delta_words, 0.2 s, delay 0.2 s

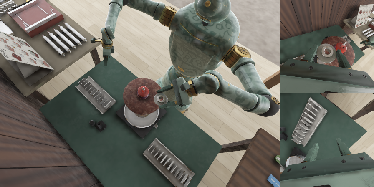R -215 831 644, -23 96 -17, -13 15 98, 60. L 111 608 262, -81 58 -10, -13 -1 99, 63. Base. Camera 1018, 3 90 43, 100 -3 0

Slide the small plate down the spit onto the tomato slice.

R left 53 down 71 away 70 tipaway 4 cw 21 tipright 11 L left 5 up 10 away 2 cw 1 tipleft 1 close 10 B500500500
